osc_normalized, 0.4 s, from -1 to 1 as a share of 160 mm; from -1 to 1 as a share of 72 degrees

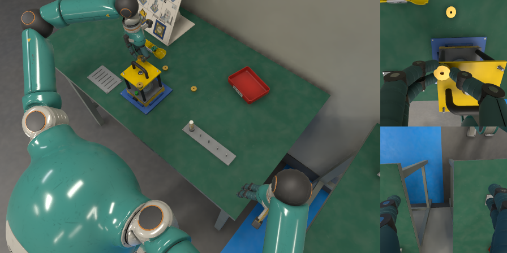R 322 -427 203, 1 1 -100, 0 100 1, 126, tips 0 -75 146, 12 74 147, -12 74 147. L 513 254 152, 0 0 -100, -10 -100 0, 14, tips 0 16 145, 12 -15 146, -12 -16 146. Base. Camera 97 -376 968, 33 31 -89, 65 -76 -2

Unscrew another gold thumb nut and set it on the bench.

[0.000, 0.000, 0.000, 0.000, 0.000, 0.000, -1.00, 0.000, 0.000, 0.000, 0.000, 0.000, 0.000, 0.000, 0.000, 0.000, 0.008, 0.004, 0.001, 0.000, 0.001, 0.661, 1.00, 0.000, 0.021, 0.008, 0.000, -0.020, 0.007, 0.000, -0.013, 0.007, 0.000, 0.000, 0.000]
